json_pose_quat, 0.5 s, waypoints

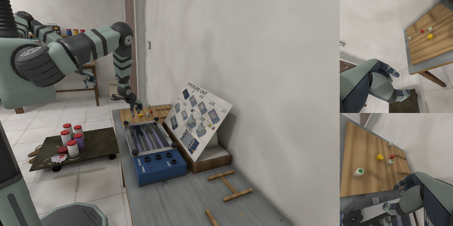R 518 -107 925, 0 -1 -100, 98 18 0, 24, tips 12 14 105, 13 64 105, 5 37 62, -8 34 55. L 443 249 1041, 0 0 -100, -100 -1 0, 23, tips 13 -15 105, 13 -64 105, 5 -37 62, -8 -34 55. Base. Camera -109 -856 1376, 72 56 -42, 63 -78 4
{"right": {"position": [0.518, -0.107, 0.925], "rotation": [0.003, 0.642, 0.767, -0.002], "gripper": 0.024, "thumb": [0.012, 0.014, 0.105], "index": [0.013, 0.064, 0.105], "middle": [0.005, 0.037, 0.062], "ring": [-0.008, 0.034, 0.055]}, "left": {"position": [0.443, 0.249, 1.041], "rotation": [0.001, 0.709, -0.705, 0.000], "gripper": 0.023, "thumb": [0.013, -0.015, 0.105], "index": [0.013, -0.064, 0.105], "middle": [0.005, -0.037, 0.062], "ring": [-0.008, -0.034, 0.055]}, "base": [0.000, 0.000, 0.000]}

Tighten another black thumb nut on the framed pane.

{"right": {"position": [0.611, -0.134, 0.926], "rotation": [0.001, 0.456, 0.890, 0.002], "index": [0.013, 0.065, 0.105], "middle": [0.005, 0.037, 0.063], "ring": [-0.008, 0.034, 0.054]}, "left": {"gripper": 0.022}}
